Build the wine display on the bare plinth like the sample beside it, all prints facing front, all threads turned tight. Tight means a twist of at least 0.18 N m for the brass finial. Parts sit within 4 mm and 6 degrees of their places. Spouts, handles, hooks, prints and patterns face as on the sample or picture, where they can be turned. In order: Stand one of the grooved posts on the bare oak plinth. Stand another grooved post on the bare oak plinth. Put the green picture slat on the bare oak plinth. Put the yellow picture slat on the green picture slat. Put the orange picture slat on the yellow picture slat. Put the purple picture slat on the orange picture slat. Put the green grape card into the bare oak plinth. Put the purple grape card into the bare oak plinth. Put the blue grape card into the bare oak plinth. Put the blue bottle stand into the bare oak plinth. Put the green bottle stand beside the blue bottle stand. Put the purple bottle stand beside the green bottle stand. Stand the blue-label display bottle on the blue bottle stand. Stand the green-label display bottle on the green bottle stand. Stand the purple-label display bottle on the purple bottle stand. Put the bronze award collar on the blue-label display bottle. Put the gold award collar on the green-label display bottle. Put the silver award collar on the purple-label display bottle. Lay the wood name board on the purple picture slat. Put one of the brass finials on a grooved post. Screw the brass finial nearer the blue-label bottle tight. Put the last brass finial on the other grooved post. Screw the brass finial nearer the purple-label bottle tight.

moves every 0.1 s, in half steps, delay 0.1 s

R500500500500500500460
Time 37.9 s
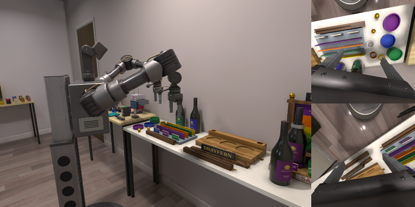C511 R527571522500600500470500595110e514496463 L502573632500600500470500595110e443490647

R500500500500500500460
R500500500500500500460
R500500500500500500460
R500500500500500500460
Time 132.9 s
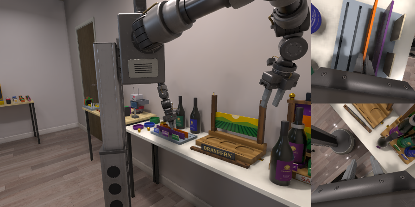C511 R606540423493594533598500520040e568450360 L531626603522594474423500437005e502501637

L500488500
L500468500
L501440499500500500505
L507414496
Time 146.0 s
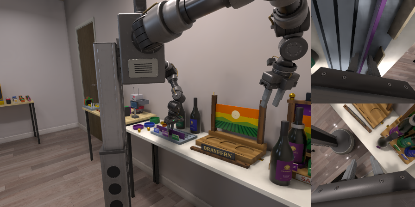C511 R606540423493594533598500520040e568450360 L522626598484597520423500437021e527510624

L500500500500500500495
hold
L500500500500500500495
hold
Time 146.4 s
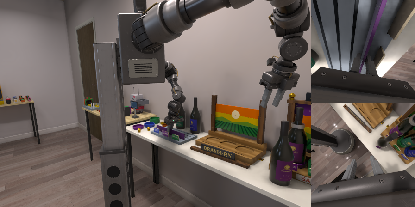C511 R606540423493594533598500520040e568450360 L523626598484597520423500437011e527510624

L500500500500500500497
hold
L500500500500500500497
hold
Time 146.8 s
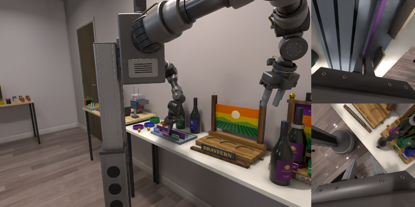C511 R606540423493594533598500520040e568450360 L523626598484597520423500437005e527510624

hold
L500496500
L500478500
L500452500500500500505
L501426499499498501500
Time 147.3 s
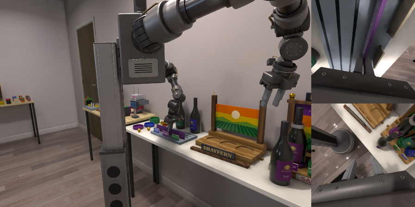C511 R606540423493594533598500520040e568450360 L523621598484597520422500437005e527507626

L507408496499492501500e502440524
L515414490500484500500
L525430485501474501500
L533444482500466503500
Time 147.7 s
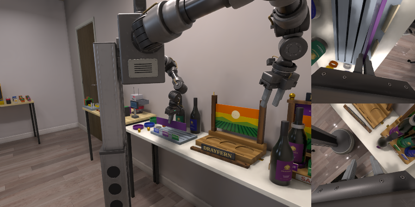C511 R605540423493594533598500520040e568450360 L525604596482597518430500429005e527496629

L540452478500462503500
L542456476499462501500
L540456478499462501500
L540454478499460501500
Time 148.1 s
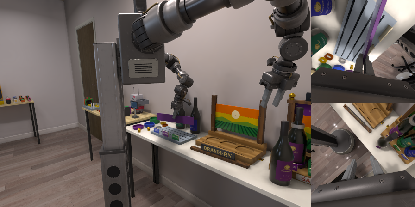C511 R606540423493594533598500520040e568450360 L535593591476596510455498411005e531491628

L540454475499460501500
L540456475499462499500
L542456476500462500500
L542456476499460501500
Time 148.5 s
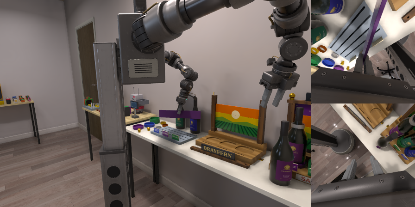C511 R606540423493594533598500520040e568450360 L542585587474597503479498402005e534486628

L542456476499460501500e514468497
L542456476499460499500e514460497
L543454478499462499500e517460494
L543454478497462500500e513468495
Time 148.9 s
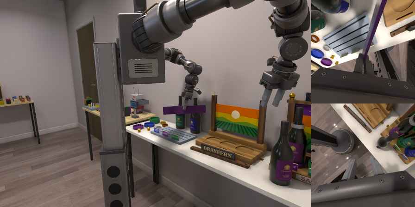C511 R606540423493594533598500520040e568450360 L552574581475597494511497401005e537479627

L542456476497460500500
L542456476499460499500
L543454478500460500500
Re500498500 L543456478500462500500e511474494
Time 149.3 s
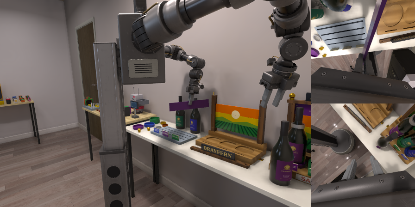C511 R606540423493594533598500520040e568450360 L560566577477596487536496407005e538474626

L545456476499462499500e511464494
L545454476499460499500e508464497
L543454478497460500500e505472494
L543454478497460500500
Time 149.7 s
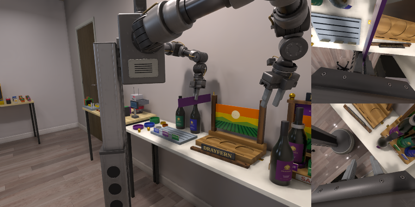C511 R606540423493594533598500520040e568450360 L569557572482596480561495421005e540467625

L543456478499462499500
L545454479500462497500
L545456479500462500500
L546454478499460499500
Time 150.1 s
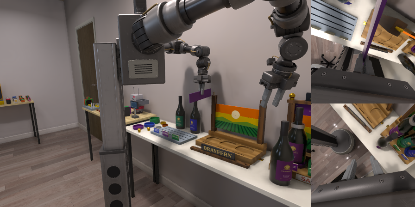C511 R606540423493594533598500520040e568450360 L578548568489596476580494441005e542464624

L545456476499460499500
L543456478499462499500
L545454479499462499500
L545454482500460500500
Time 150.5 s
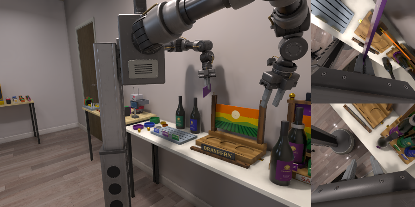C511 R606540423493594533598500520040e568450360 L589537562499596473595493470005e544460621

L543456480501460499500
L545460479500462497500
L548464479500462497500
L549472477499460499500e523482475
